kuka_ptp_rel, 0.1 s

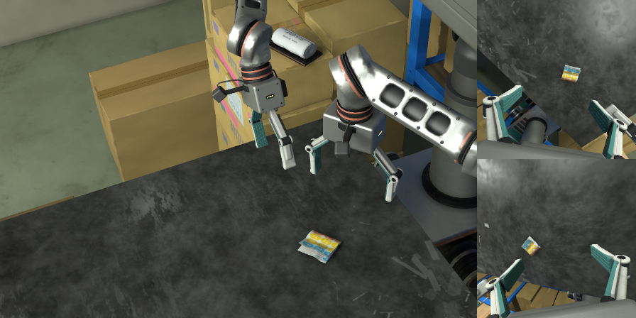R joints 85 13 -87 81 -111 83 -140, 570 54 121, -1 38 -93, 3 -93 -38, 144. L joints 88 48 -79 112 134 -123 143, 492 253 188, 0 0 -100, 60 -80 0, 144. Torso joints 291. Camera 988 1147 1227, -21 -70 -69, -93 36 -8

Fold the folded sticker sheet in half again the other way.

END
